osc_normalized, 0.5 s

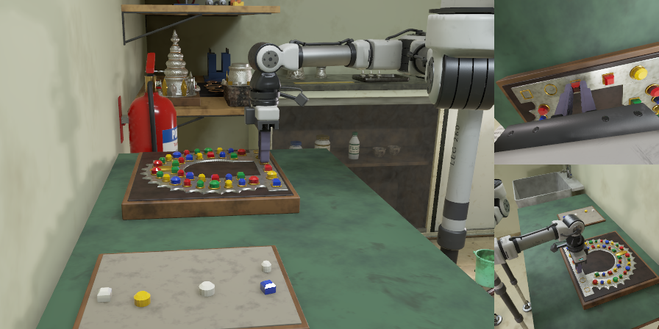R 500 -347 60, 0 -1 -100, 6 100 -1, 15. Base. Camera 743 753 364, -17 -94 -28, -98 18 1

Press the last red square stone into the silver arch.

[-0.002, 0.003, -0.075, 0.000, 0.000, 0.000, 1.00, 0.000, 0.000, 0.000]
